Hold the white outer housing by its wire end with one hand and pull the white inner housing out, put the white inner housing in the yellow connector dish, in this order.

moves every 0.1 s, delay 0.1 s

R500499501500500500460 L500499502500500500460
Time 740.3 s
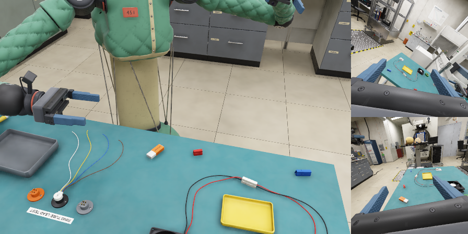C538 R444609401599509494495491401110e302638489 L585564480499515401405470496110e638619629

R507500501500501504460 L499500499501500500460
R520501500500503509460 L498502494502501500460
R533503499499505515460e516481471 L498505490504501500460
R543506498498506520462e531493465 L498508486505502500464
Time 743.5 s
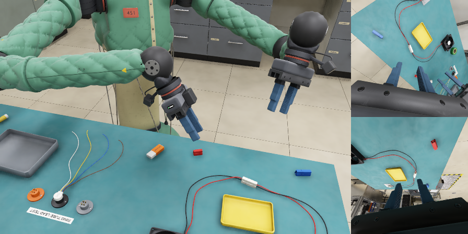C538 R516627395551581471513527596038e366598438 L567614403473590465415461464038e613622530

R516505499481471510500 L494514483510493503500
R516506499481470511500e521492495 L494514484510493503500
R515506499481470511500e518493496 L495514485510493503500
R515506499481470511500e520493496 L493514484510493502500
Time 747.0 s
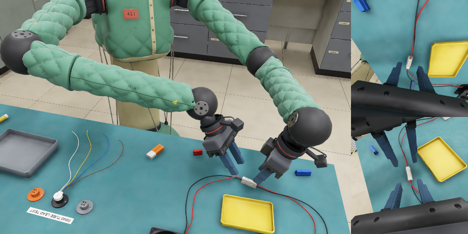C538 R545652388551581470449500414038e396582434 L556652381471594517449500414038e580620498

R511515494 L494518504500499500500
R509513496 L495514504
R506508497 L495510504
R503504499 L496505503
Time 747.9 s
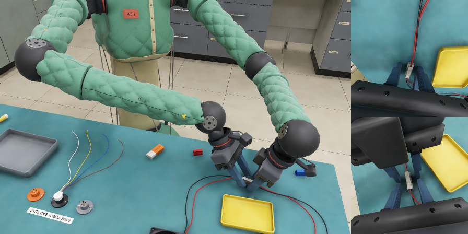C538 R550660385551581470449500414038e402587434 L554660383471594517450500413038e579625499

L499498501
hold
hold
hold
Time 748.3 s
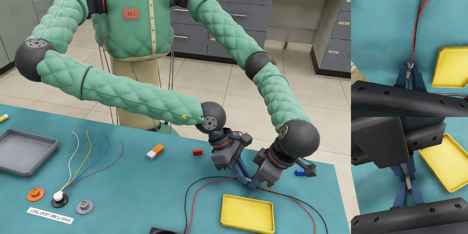C538 R550660385551581470449500414013e402587434 L554660382471594517450500413013e579625499

hold
hold
hold
hold
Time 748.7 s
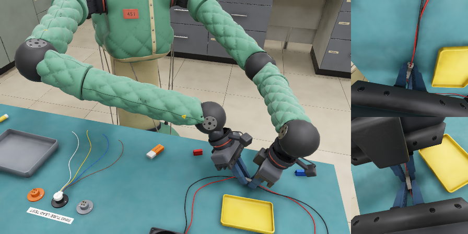C538 R550660385551581470450500414013e402587434 L554660382470594517450500413013e579625499

hold
hold
hold
hold
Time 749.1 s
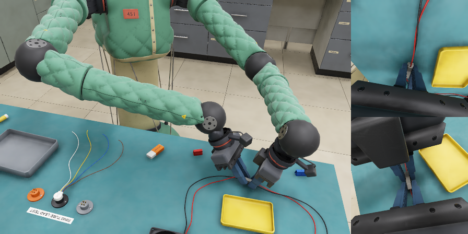C538 R550660385551581470450500414013e402587434 L554660382471594517450500413013e579625499

hold
hold
hold
R495498503
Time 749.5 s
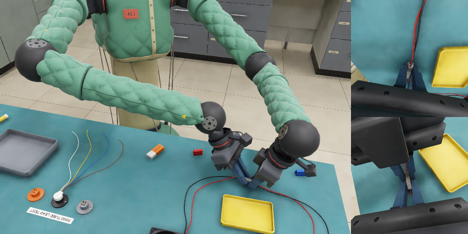C538 R550660385551581470450500414013e402587434 L554660382470594517450500413013e579625499

R492498505
R490498506
R489498507
R488499507
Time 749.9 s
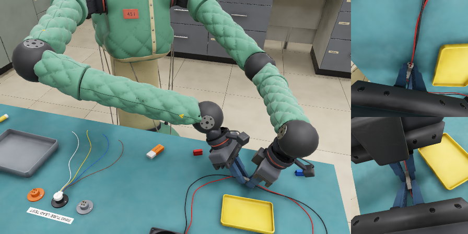C538 R548660386552580470449500414013e399587434 L552660383469593518449500414013e579625499

R488499508
Re502500500
hold
hold
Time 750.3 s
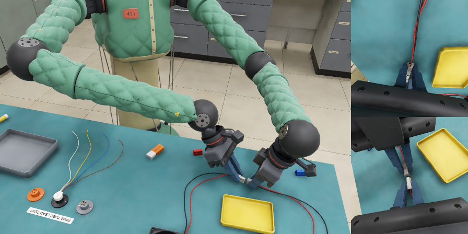C538 R545659387551581470449500414012e397585434 L554660382471594517450500413013e579624499

hold
R499498501
hold
hold
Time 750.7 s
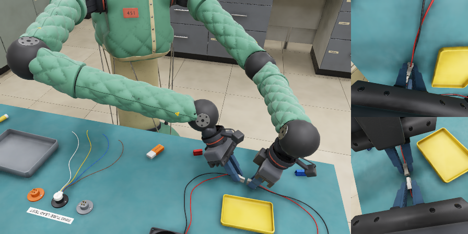C538 R545660387551581470449500414012e397585434 L554660382471594517450500413013e579624499

hold
hold
hold
hold
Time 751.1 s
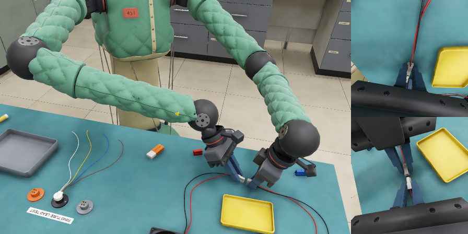C538 R545660387551581470449500414012e397585434 L554660382471594517450500413013e579624499

hold
hold
hold
hold
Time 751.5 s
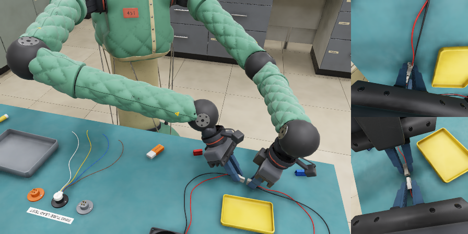C538 R545660387551581470449500414012e397585434 L554660382471594517450500413013e579624499

hold
hold
hold
R499498502
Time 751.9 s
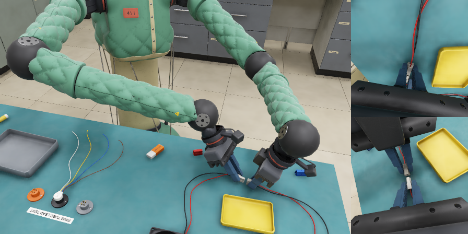C538 R545660387551581470449500414012e397585434 L554660382471594517450500413013e579624499

R494498504
R490497507
R487493507
R489488506 L499499501
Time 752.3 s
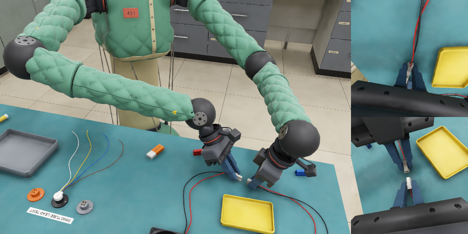C538 R542659389551581470449500414012e393585434 L554660382471594517450500413013e579624499

R492482505
R496479504
R498484503
hold
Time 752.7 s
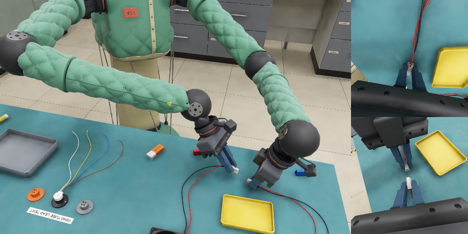C538 R540652390551581470449500414012e390581434 L554660382470594517450500413013e579624499

hold
R499499500
hold
hold
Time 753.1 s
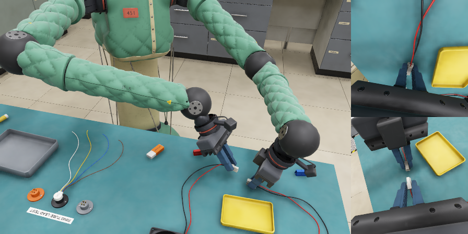C538 R540652390551581470449500414012e390581434 L554660382470594517450500414013e579624499

hold
hold
hold
hold
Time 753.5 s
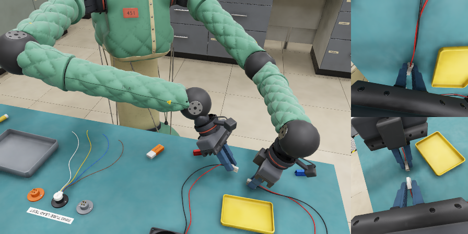C538 R540652390551581470449500414012e390581434 L554660382470594517450500413013e579624499

hold
hold
hold
hold
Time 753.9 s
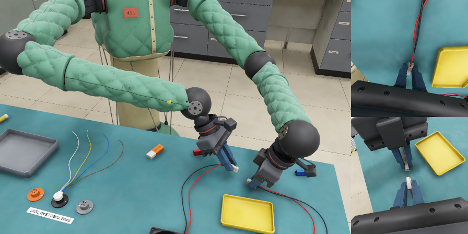C538 R540652390551581470449500414012e390581434 L554660382470594517450500413013e579624499

hold
hold
hold
hold
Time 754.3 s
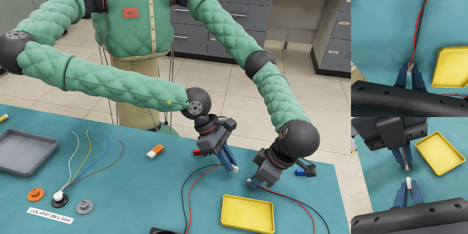C538 R540652390551581470449500414012e390581434 L554660382470594517450500413013e579624499

hold
hold
hold
hold
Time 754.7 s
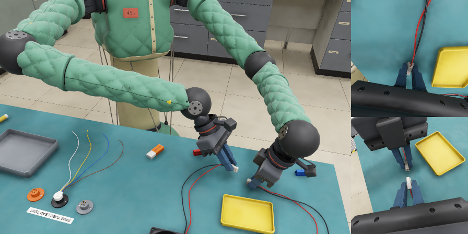C538 R540652390551581470449500414012e390581434 L554660382470594517450500413013e579624499

hold
hold
hold
hold
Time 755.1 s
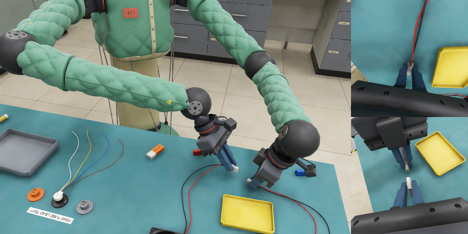C538 R540652390551581470449500414012e390581434 L554660382470594517450500413013e579624499

hold
hold
hold
hold
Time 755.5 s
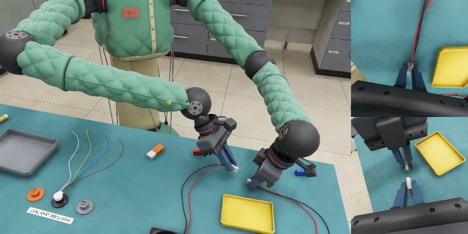C538 R540652390551581470449500414012e390581434 L554660382470594517450500413013e579624499

hold
hold
hold
hold
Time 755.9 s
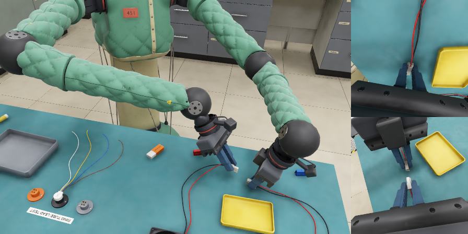C538 R540652390551581470449500414012e390581434 L554660382470594517450500413013e579624499

hold
hold
hold
hold
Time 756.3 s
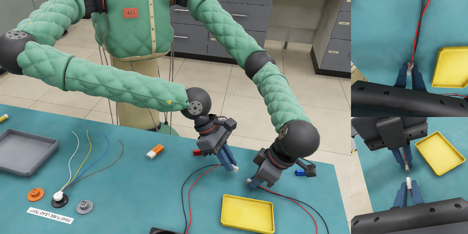C538 R540652390551581470449500414012e390581434 L554660382470594517450500413013e579624499

hold
hold
hold
hold
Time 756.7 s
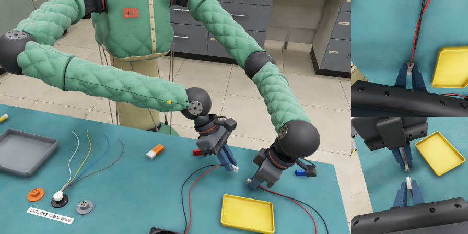C538 R540652390551581470449500414012e390581434 L554660382470594517450500413013e579624499

hold
hold
hold
hold
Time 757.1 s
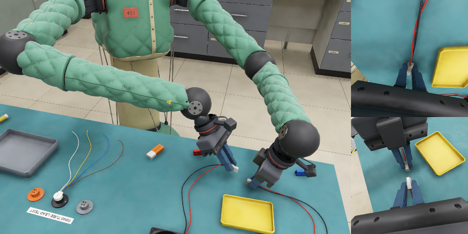C538 R540652390551581470449500414012e390581434 L554660382470594517450500413013e579624499

hold
hold
hold
hold
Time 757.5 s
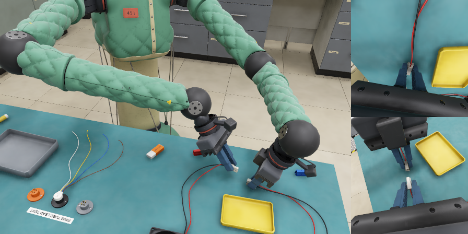C538 R540652390551581470449500414012e390581434 L554660382470594517450500413013e579624499

hold
hold
hold
hold
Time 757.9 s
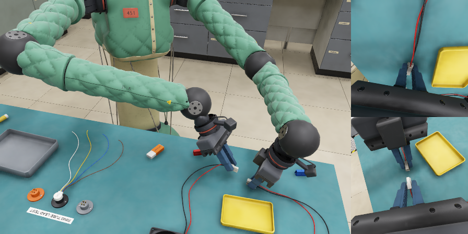C538 R540652390551581470449500414012e390581434 L554660382470594517450500413013e579624499

hold
hold
hold
hold
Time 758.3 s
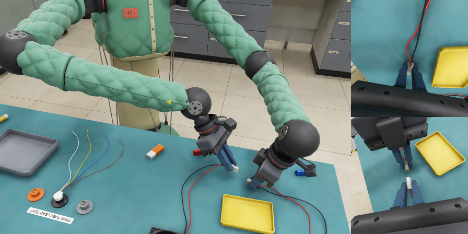C538 R540652390551581470449500414012e390581434 L554660382470594517450500413013e579624499

hold
hold
hold
hold
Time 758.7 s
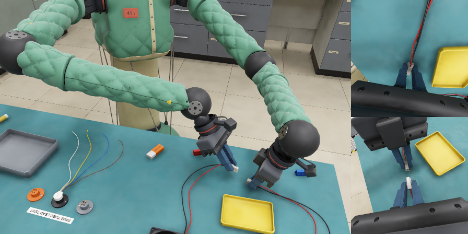C538 R540652390551581470449500414012e390581434 L554660382470594517450500413013e579624499

hold
hold
hold
L499499502500500500525
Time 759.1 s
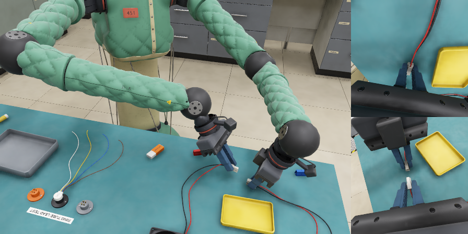C538 R540652390551581470449500414012e390581434 L554660382470594517450500413013e579624499

hold
hold
L500498501
hold
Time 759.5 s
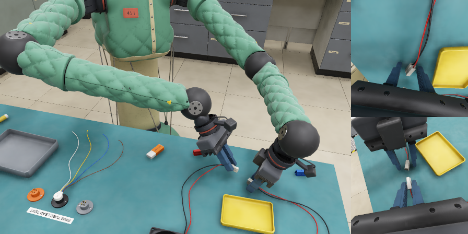C538 R540652390551581470449500414012e390581434 L554661383470594517450500413038e579624499

hold
R500497497500502500500 L500491501498502499500
R501495488500508500500 L503480501495504496500
R503493479500513500500 L509467504492507494500
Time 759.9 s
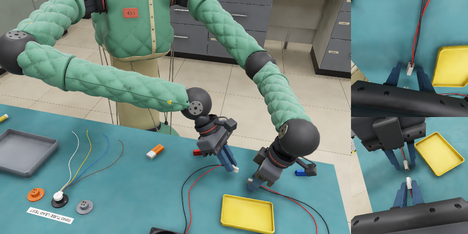C538 R540651387549581467444500417012e392581434 L555656382474596514447498415038e581623500

R505492473500516500500 L516458510491508493500
R506492468499517501500 L523455518490509492500e531477514
R506493465499517500500 L527459525490509492500e540474522
R506495465499518500500e536502502 L530466529490509492500
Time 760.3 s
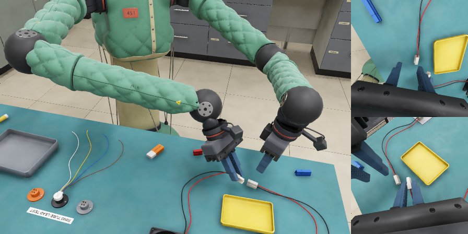C538 R543649375541581458428500431012e400580434 L563641389485599504437494423038e595615508

R504499466500518500500 L527475529491508493500
R504503468500517500500 L524481526491508493500
R502510470499517500500 L519486521493507494500
R501514477499516500500 L512490515495505496500
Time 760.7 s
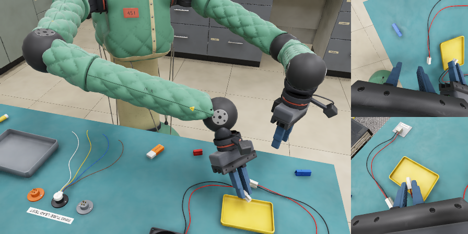C538 R544651361529581449413500450012e411581435 L574633399495600492428491431038e609613520

R500517487499513500500 L504495507498502498500
R499515494500509500500
R498510498
R498505500500502500500
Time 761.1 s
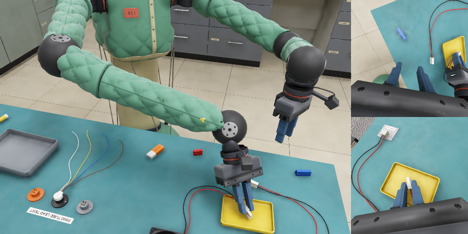C538 R545658357522581446407500462012e417585436 L575632400496599491427491433038e610613522

hold
hold
R499498501 L499498501
hold
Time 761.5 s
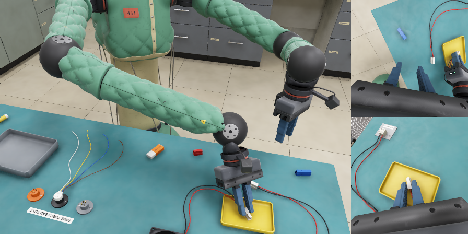C538 R545659357521581445407500463012e418585436 L575632400496600491427491433038e611613523

hold
L498498501
R498498501 L497498500
hold
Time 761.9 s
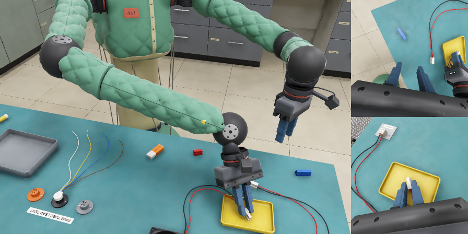C538 R544659357521581445407500463012e418585436 L575632400496600491427491433038e610613522

R498498501
hold
hold
hold
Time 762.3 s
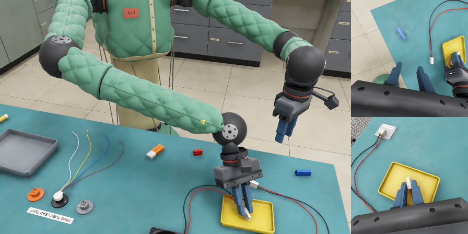C538 R544659357521581445407500463012e417585436 L575632400496600491427491433038e610613522

hold
hold
hold
hold
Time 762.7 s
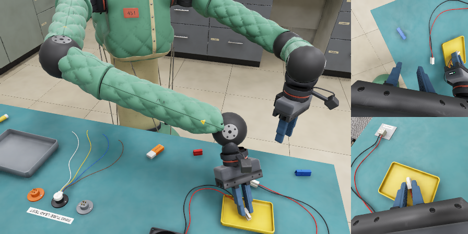C538 R544659357521581445407500463012e417585436 L575632400496600491427491433038e610613522

hold
hold
R499498501500500500525
hold
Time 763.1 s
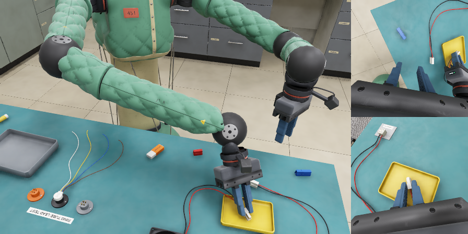C538 R544659357521581446407500463012e418585436 L575632400496600491427491433038e610613522

hold
hold
hold
hold
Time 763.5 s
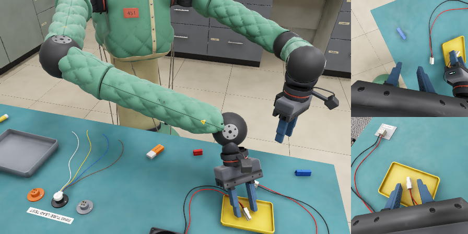C538 R544659357521581446407500463037e418585436 L575632400496600491427491433038e610613522

R498493502
R497480503
R496466507e500488500 Le494501493
R493454514e494480499 Le494501493
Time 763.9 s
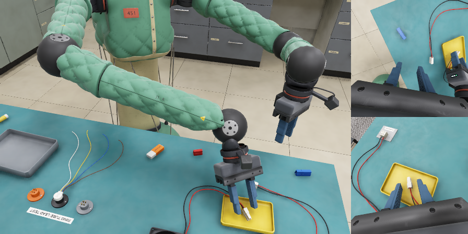C538 R544652358521581445407500463037e416581435 L575632400496600491427491433038e610613522

R490453522e490478499
R488458526
R488468527
R489478524500500500500
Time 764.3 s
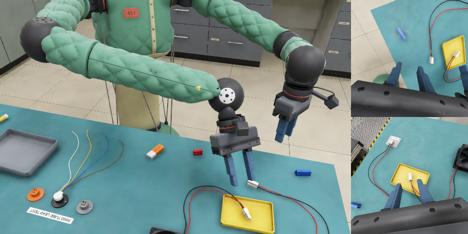C538 R540635369522581445407500463037e407571435 L575632400496600491427491433038e610613522

R492486518
R495493509
hold
hold
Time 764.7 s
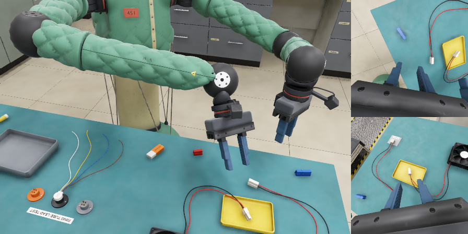C538 R538632372522581445407500463037e404568435 L575632400496600491427491433038e610613522

R499499501
hold
hold
hold
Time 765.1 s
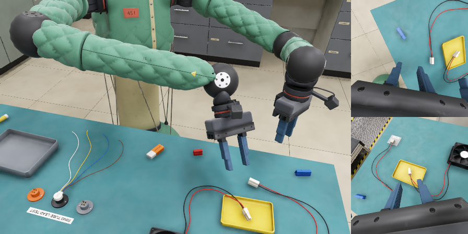C538 R538632372522581445407500463037e404569435 L575632400496600491427491433038e610613522

hold
hold
hold
hold
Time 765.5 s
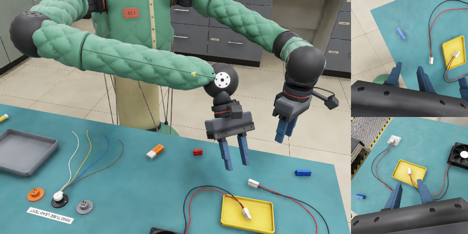C538 R538632372521581445407500463037e404569435 L575632400496600491427491433038e610613522

hold
hold
hold
hold
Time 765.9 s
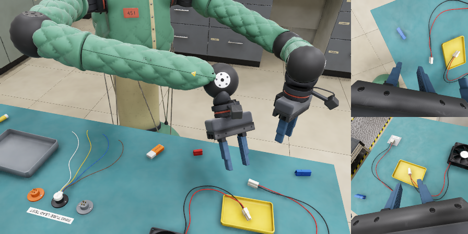C538 R538632372522581445407500463037e404569435 L575632400496600491427491433038e610613522

hold
hold
hold
hold
